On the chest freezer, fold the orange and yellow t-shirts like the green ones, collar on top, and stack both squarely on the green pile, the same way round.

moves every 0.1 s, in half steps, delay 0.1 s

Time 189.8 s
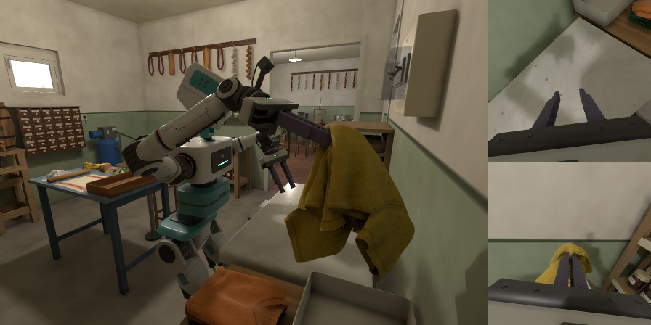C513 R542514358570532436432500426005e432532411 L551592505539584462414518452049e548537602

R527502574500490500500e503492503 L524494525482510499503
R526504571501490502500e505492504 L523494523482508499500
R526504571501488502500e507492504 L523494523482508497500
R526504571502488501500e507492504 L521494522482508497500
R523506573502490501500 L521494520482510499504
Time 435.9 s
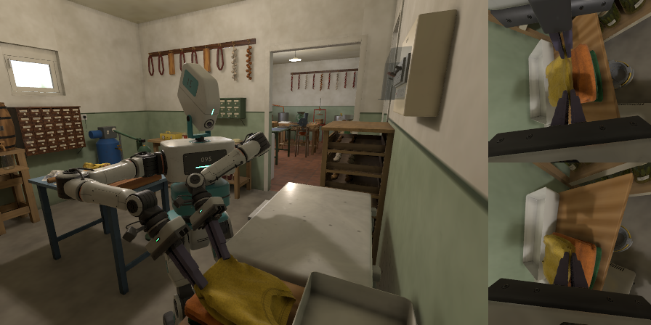C513 R474610379563571467436571531006e364560434 L486609404541565435436571531006e514539491

R488514505 L488514505
R489514503 L488514505
R489514503 L489514503
R488514505 L491512504
R491512504 L493510504
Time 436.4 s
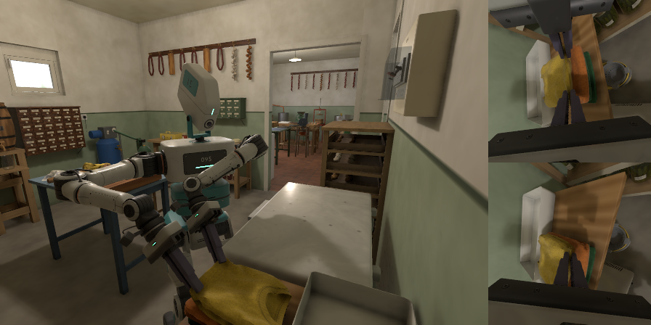C513 R471614380563570467436571530006e361562435 L483613405541564436436571531006e511541490

R494506500 L493508502
hold
R500502500
hold
R500500500
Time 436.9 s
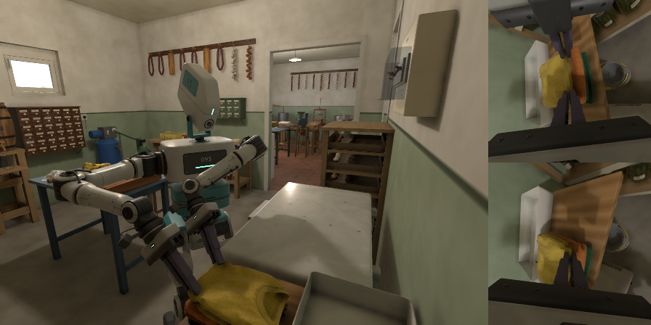C513 R470615380563570467436571530006e360562435 L482614405541565435437571531006e511541489

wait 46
R498500501499500502500 L498500501501500502500
R495500503 L495502503
R493502502501500502500 L495502503
R496502501501500502514 L495500503499500502514
R502494499 L502494501
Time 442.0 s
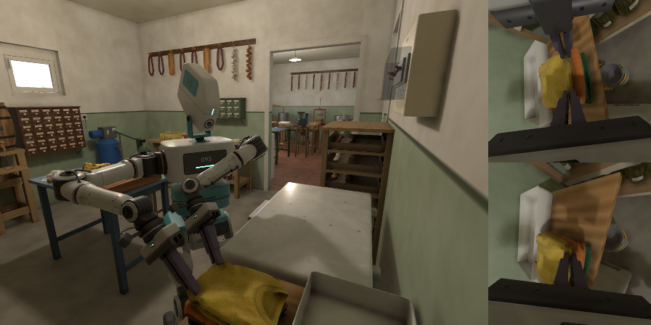C513 R469615381562572467435570531006e360562436 L481614406540565436436570531006e511541489

R509490496500500500522 L509490496502500501522
R509490496 L510490494
R507492496500500500515 L507492496500500500508
R505494497 L505494497
R504494499 L505496497
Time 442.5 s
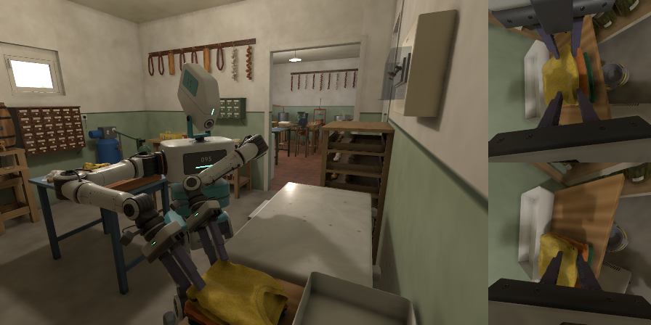C513 R471613380561572467435570530036e362561435 L483612405540566436435569531036e512540490

R504496499
L502498501
hold
hold
R496500501502500501500 L496500501
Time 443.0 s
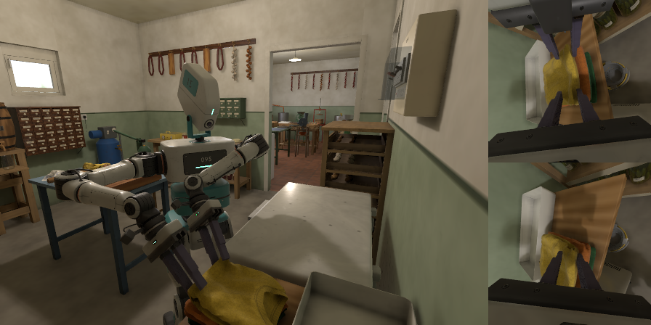C513 R472612380561572467435570530036e362561434 L483611405540566436435569531036e513540490

R491500504501500502500 L491498504501500502500
R483496508503502505500 L483498508503500505500
R478496511502500507500 L478496511502500507500
R476494512504500507500 L476494512504500507500
R473494513506500510500 L476492512504500509500
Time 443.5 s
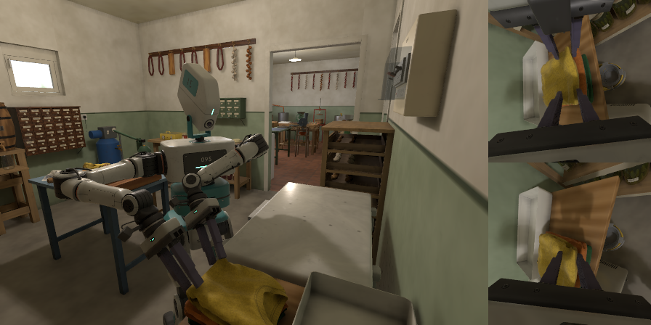C513 R468612382558575468432566532036e360560436 L479611407537569437432566532036e512539490

R475492514506500510500 L476490512504500509500
R478490513504500509500 L478490513506500510500
R480488511504500509500 L478490513506500510500
R480490511506500510500 L482490512504500509500
R482488512506500510500 L484488512504500509500
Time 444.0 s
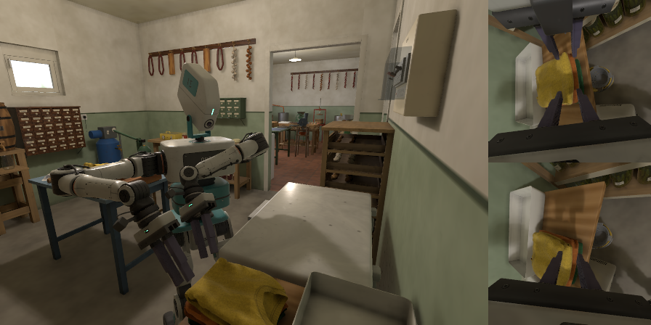C513 R461609385551581472427559535036e359557436 L473608410530574440427558535036e513538491

R484488512504500509500 L484488512506500510500
R486488513504500509500 L484490512504500507500
R489490511504500507500 L489490511502500507500
R492494508503500505500 L492492508503500505500
R496496505501500504500 L496496505503500503500
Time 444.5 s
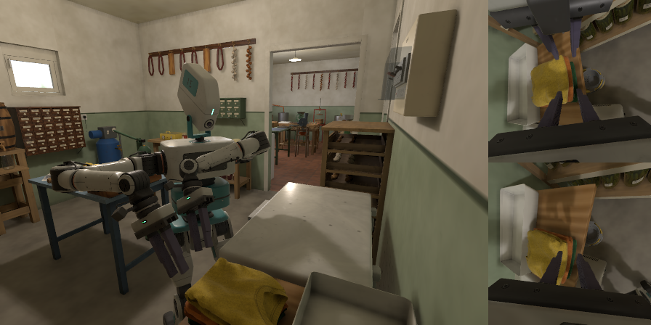C513 R457606388545586475423551537036e359555437 L469605414524578443422551537036e515537492

hold
L500500500
hold
hold
R500496500 L500496500
R498492501502500501500 L499492502501498502500
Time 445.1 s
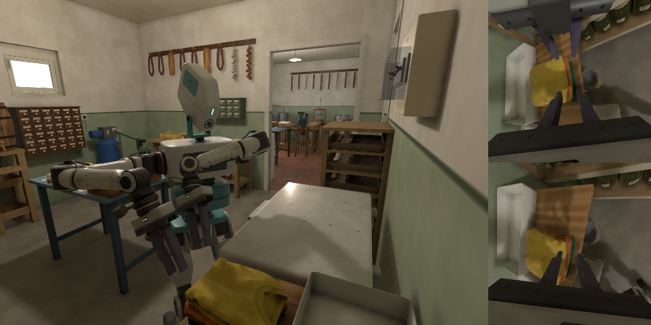C513 R457606389543587475422550537036e359554436 L469604414524579444422550538036e515537492

R495486503 L501484504503494503500
R495482503501500502500 L502478507503492503500
R493474502501500504500 L505470514505492505500
R491468504502500507506 L507464519506490508506
R490466506502500507500 L510464525507488506500
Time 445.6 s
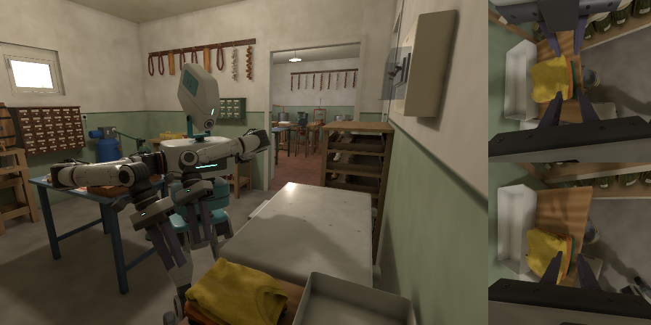C513 R456601389542588476421548538036e360553436 L469599416524582447419546535036e515535493

R488466505503500505512 L510464530507488506512
R486464505503500505500 L515466537509488507500
R486466505503500505517e503478503 L519466543509488507508
R484466504503500505500 L520466549509486507500e525474521
R482466505503500505506 L522470554509486507507e529474524
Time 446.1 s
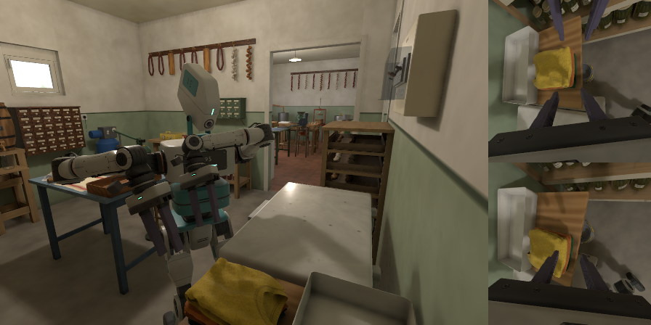C513 R452592391537590478419543539054e361548437 L473589425524587456412538528055e520529496

R482468505502500507500 L525470559509488507500
R484468506502500507507 L530472564509488507506
R484466504503500505500 L531472569509488507500
R480470505503500505506 L530476571509488507506
R482474503503500505500 L528480564507490506500
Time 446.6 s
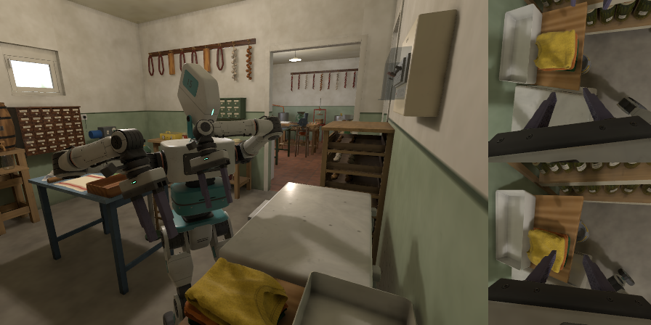C513 R447581392532593481416537540073e362543437 L481580444522591466406530519074e532522506

R487480503501500504506 L524484554505492505506
R491488502501500502500 L517490538505494504500
R493492502 L510494524504496501500
hold
L501500502
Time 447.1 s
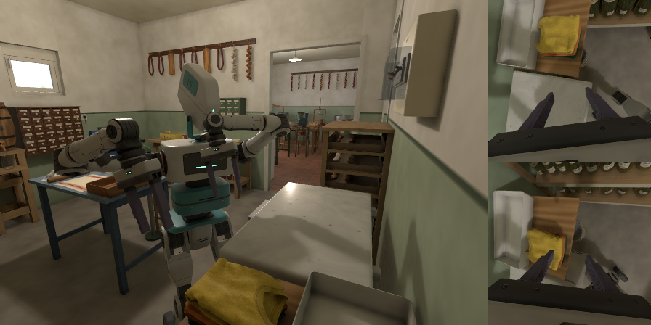C513 R444577393530594482415535541079e362542438 L486577455521593470404526514080e538521510

hold
hold
hold
hold
hold
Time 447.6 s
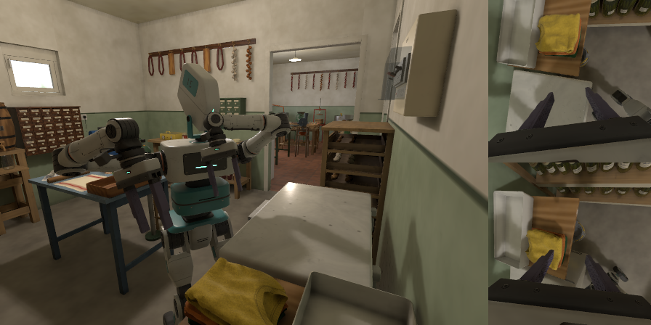C513 R444577393530594482415535541079e362542438 L486577455521593471404526514080e538521511

hold
hold
hold
hold
hold
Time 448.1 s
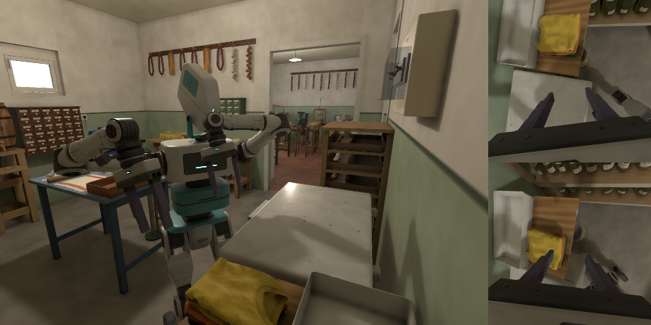C513 R444577393530594482415535541079e362542438 L486577455521593471404526514080e538521511

done
